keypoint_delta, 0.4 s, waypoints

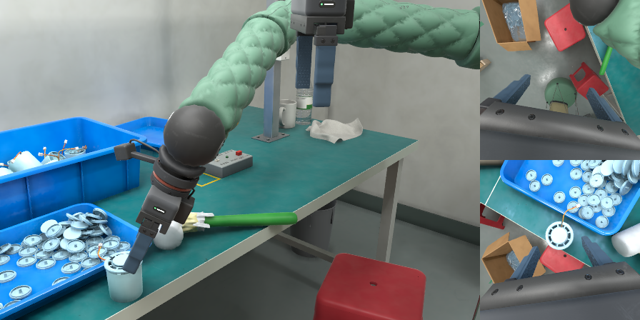R -158 371 612, -45 89 0, 0 0 100, 82. L 97 112 596, 0 100 0, -6 0 100, 110. Camera 1206, 0 34 94, 100 -1 0

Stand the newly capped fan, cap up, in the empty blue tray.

R529520498459475499465476508 L499501500500500501500499501
